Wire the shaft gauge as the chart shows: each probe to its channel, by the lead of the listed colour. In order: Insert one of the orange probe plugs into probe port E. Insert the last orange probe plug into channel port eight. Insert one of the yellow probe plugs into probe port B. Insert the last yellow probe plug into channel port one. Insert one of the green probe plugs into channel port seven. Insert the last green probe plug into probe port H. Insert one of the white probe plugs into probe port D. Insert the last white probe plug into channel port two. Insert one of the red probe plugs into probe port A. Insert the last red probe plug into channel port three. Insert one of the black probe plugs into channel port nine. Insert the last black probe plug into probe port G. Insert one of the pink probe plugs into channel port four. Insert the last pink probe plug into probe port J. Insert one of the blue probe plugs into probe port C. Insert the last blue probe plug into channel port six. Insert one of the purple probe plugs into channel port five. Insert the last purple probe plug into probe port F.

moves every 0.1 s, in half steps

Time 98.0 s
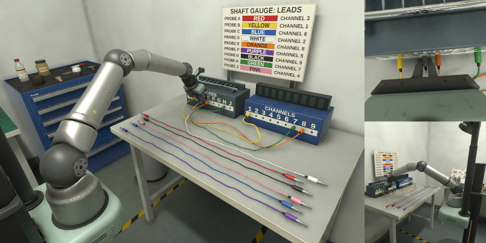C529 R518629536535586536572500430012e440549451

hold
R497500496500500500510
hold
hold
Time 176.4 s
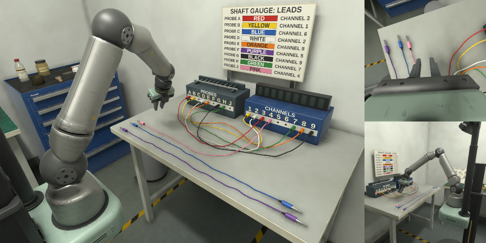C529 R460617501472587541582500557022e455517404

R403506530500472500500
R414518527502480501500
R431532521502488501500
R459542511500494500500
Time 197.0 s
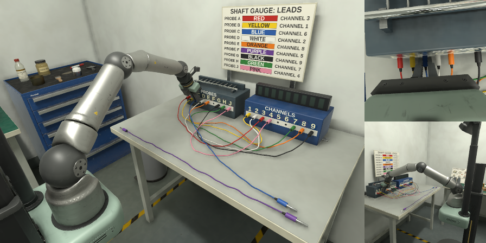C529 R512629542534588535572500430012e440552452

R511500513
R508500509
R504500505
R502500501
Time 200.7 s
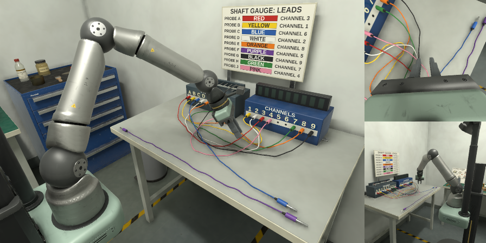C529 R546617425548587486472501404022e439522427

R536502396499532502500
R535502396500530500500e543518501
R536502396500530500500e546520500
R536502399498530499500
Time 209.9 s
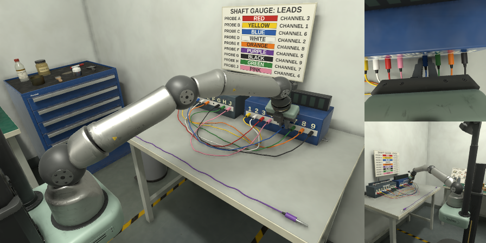C529 R598629458533588535572501431012e495563406

R502502501
R498502499
hold
R498500499
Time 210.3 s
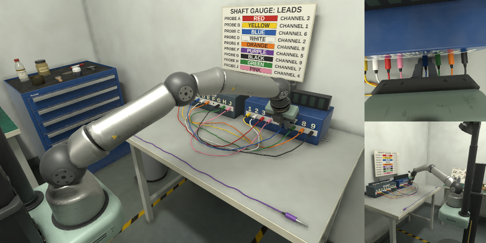C529 R598629458535587536572500430012e495560406

hold
hold
R498500499500500500510
hold
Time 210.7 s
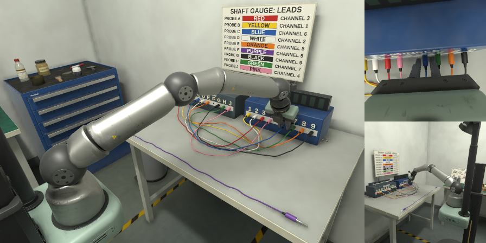C529 R598629458535587535572500430022e495560406

R498500499
hold
R498494499
R497486496
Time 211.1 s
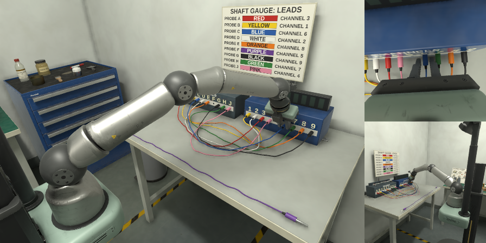C529 R598628457535587536572500430022e494559405

R492472491
R485456482500502500500
R478448465500508500500
R472450443500518500500
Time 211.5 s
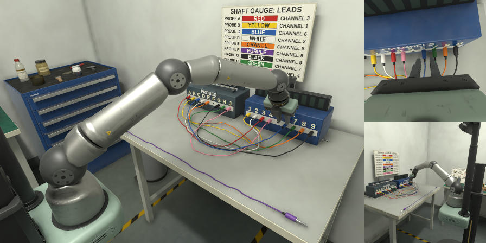C529 R594619451537587534568500427022e490550403

R471464429500528500500
R475486426499534502500
R478500428499534502500
R478502428500534500500
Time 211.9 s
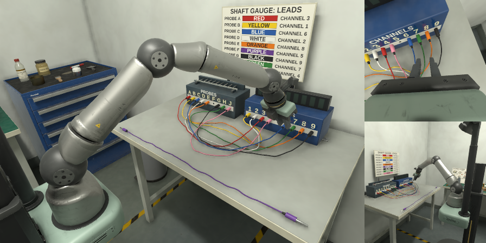C529 R588615435544587524548500412022e481536400

R478502425500536500500
R479504426499536502500
R478502428499534502500
R478502425498534499500
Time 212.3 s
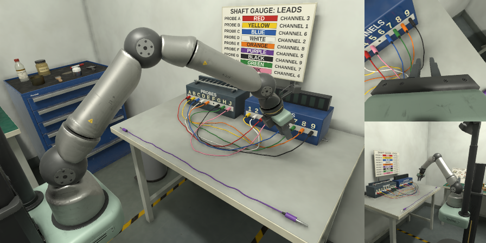C529 R584616421548587513526500404022e474529400

R478502425498536499500
R478502428500536500500
R479502426500536500500
R479504426499536502500
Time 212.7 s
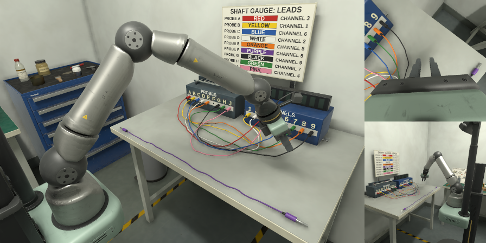C529 R579616402550587498496500400022e469525402

R478502428499534502500
R478502428500534500500e486500520
R478502428498536499500e490502522
R478504428498536499500e494504519
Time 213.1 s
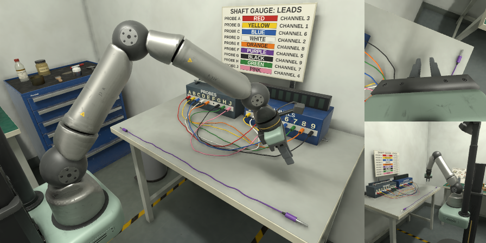C529 R574617387548586485469500405022e466525405

R478502425500536500500
R479502426499536502500
R479502426499534502500
R478504425500534500500
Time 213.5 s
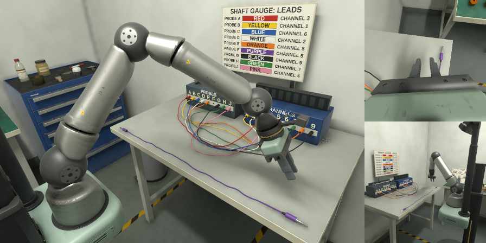C529 R569617370542587473445500416022e466526408

R477512427500532500500
R480528434500524500500
R484540447500516500500
R490544469500508500500
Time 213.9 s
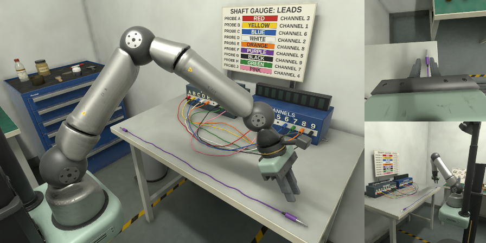C529 R565624357537587467432501427022e470529407

R497540489
R500528496
R500514500
hold
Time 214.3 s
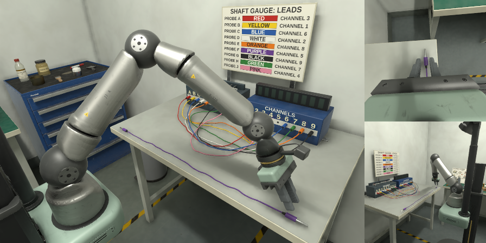C529 R565629356537587466432500427022e473531407

R500500500500502500500
hold
hold
hold
R500508500
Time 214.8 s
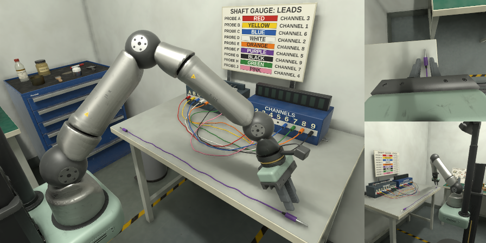C529 R565629356536587466431500427022e473531408

R500516500
R500526500
R500534500
R501538498
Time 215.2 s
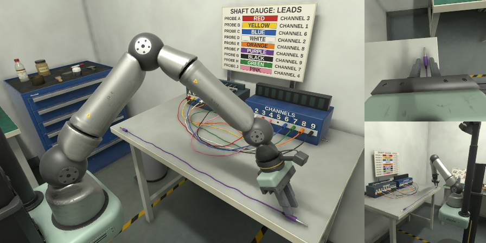C529 R565634356536587466431500427022e475533408

R502534501
R502524501
R500514500
R498508499
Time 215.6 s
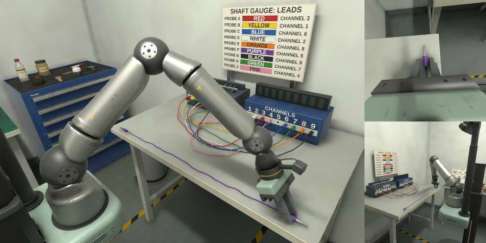C529 R565640356536587466431500427022e478536408

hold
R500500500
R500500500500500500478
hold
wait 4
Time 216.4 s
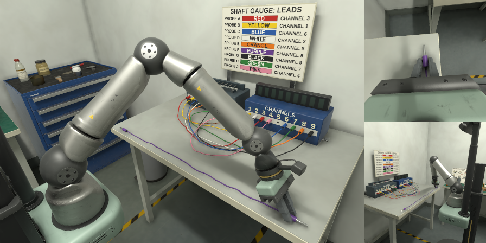C529 R565640356536587466431500427017e478536407

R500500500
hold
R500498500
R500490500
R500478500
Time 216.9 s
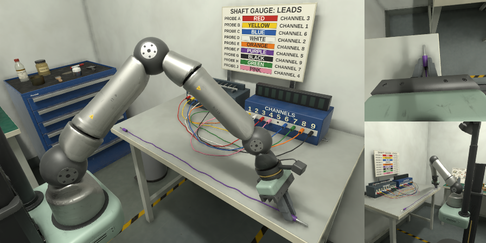C529 R565640356536587466431500427012e477536408

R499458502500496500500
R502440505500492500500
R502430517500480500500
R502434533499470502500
